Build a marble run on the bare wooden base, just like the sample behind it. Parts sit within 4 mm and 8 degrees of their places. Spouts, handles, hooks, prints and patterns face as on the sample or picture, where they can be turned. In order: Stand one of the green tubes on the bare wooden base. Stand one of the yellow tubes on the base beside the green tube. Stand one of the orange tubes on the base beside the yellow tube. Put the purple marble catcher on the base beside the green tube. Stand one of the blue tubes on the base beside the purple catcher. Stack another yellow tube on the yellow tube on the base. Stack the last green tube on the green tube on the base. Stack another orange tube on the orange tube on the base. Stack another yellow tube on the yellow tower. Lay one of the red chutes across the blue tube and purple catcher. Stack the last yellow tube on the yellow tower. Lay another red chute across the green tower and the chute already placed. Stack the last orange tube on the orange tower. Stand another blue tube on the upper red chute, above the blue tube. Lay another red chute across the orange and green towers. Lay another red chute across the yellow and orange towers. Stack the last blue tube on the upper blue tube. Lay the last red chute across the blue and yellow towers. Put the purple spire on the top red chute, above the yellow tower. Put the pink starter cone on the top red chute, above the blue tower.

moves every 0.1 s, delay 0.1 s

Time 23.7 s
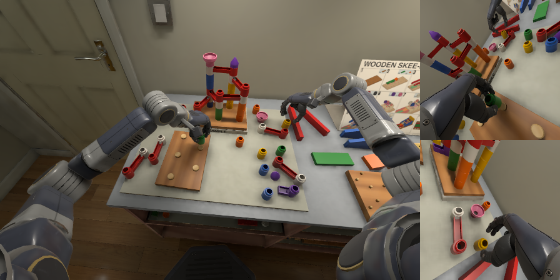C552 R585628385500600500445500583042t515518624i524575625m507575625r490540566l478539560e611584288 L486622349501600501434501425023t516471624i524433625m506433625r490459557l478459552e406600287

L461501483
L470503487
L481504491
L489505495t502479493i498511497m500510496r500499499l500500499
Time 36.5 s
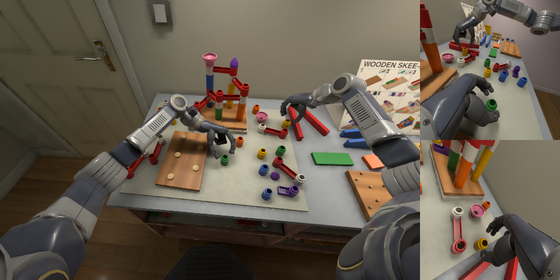C552 R585628385500600500445500583042t515518624i524575625m507575625r490540566l478539560e610584288 L514630339529571436409499458043t515482624i523424626m506424625r490460566l479461560e429601299

L500496496514497506500
L500497496515497507500
L501497496515497507500
L501497496514497507500e489494500
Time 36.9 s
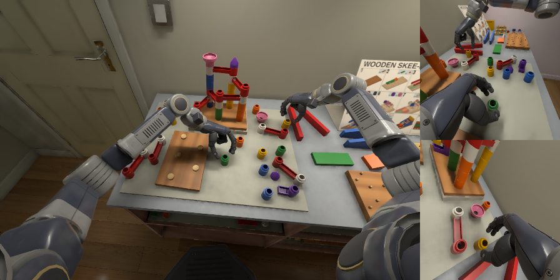C552 R585628385500600500445500583042t515518624i524575625m507575625r490540566l478539560e610584288 L514630339523586454411499454042t515482624i523425626m506425625r490460566l479461560e424601298

L501497496514497508500
L500497496515497508500
L501497495515497507500
L501498495514497508500
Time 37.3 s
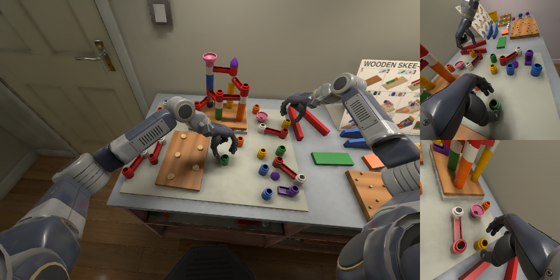C552 R585628385500600500445500583042t515518624i524575625m507575625r490540566l478539560e610584288 L514629338514596475414499450042t515482624i523425626m506425625r490460566l479461560e420598298

L501498496514497508500
L501498496513498508500
L501498496512498507500
L500499497507499504500
